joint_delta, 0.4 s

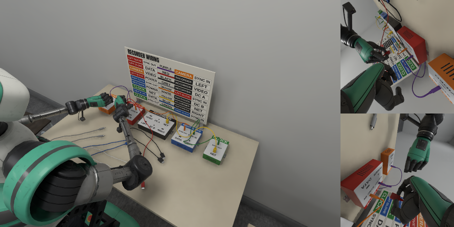R joints 44 13 -62 80 10 -25 -41, 604 99 140, 91 2 -42, -2 100 1, 5, tips 18 32 107, 18 60 109, 6 45 63, -10 43 56, -22 42 51. L joints 12 47 -29 93 9 9 -53, 592 248 144, 99 16 -6, -16 99 1, 9, tips 18 -30 106, 18 -65 108, 6 -43 74, -10 -40 66, -21 -39 60. Torso joints 318. Base. Camera -24 -565 917, 61 36 -70, 51 -86 -1

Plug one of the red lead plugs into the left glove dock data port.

R491478484433490528494495t500505497i501493497m500500500r500500500l500500500 L500500500500500500500501i500500500m500500500r500500499l499500499 B500500500
